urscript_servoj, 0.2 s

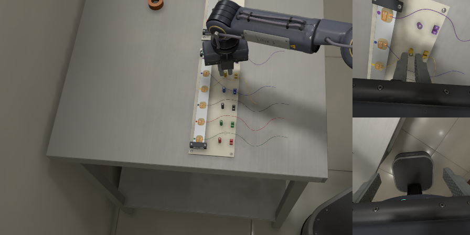R joints -41 31 -9 80 -12 80 36, 445 -12 1065, 0 0 -100, 0 -100 0, 110. L joints -21 70 -77 60 50 78 121, 610 304 892, 0 0 -100, -42 -91 0, 12. Torso joints 483. Camera 98 609 1898, 41 -11 -90, -48 -87 -12
servoj([-0.7138, 0.5497, -0.1623, 1.3976, -0.2132, 1.3960, 0.6252]) # right
rq_move(0) # right
servoj([-0.3731, 1.2191, -1.3442, 1.0430, 0.8668, 1.3591, 2.1174]) # left
rq_move(227) # left
set_torso([0.483])

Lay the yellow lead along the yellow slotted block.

servoj([-0.4204, 1.2054, -1.3689, 1.0876, 0.8681, 1.3684, 2.2227]) # left
